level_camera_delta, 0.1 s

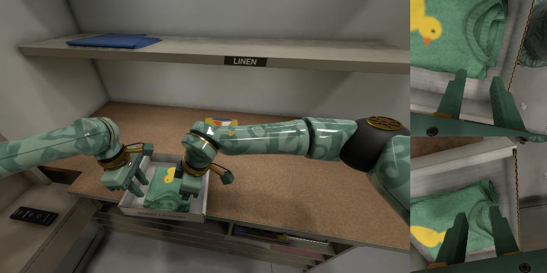R -55 430 257, -24 97 2, -9 0 -100, 27. L -190 425 265, 24 97 -2, -9 1 -100, 30. Base. Head 6 40. Camera 516, 0 65 76, 100 0 0

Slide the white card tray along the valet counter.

R510485507500500500500 L494482507500501500503 B500500500
